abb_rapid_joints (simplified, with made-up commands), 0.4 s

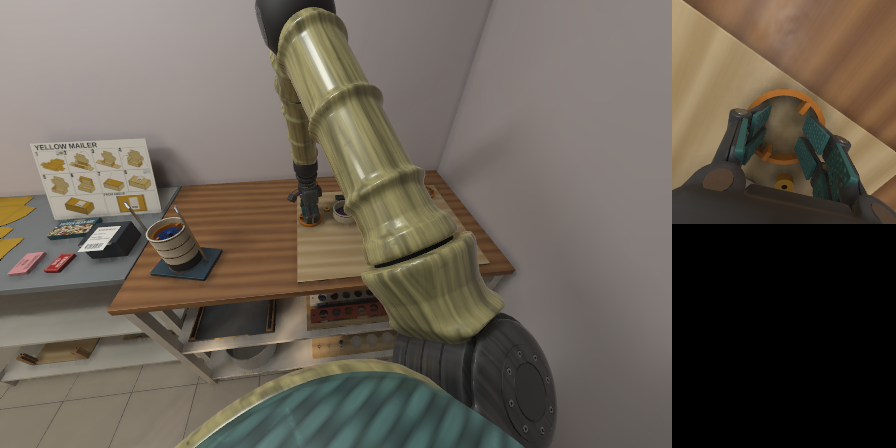R joints 128 12 -20 98 18 -31 73, 716 -498 28, 0 0 -100, 94 -34 0, 53. Torso joints 673. Base. Head -44 43. Camera 110 -59 677, 53 -51 -68, -69 -72 0
MoveAbsJ [128.0,12.1,-20.2,98.1,17.6,-30.8,73.2], v10, fine, tool0;
g_MoveTo 52.5;
Set_torso [672.9];
Set_base [0.0,0.0,0.0];
Set_head [-43.9,43.0];

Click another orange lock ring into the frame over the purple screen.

MoveAbsJ [131.2,11.2,-21.5,99.2,17.0,-32.7,72.8], v100, fine, tool0;
g_MoveTo 52.9;
Set_base [-0.1,0.0,0.0];
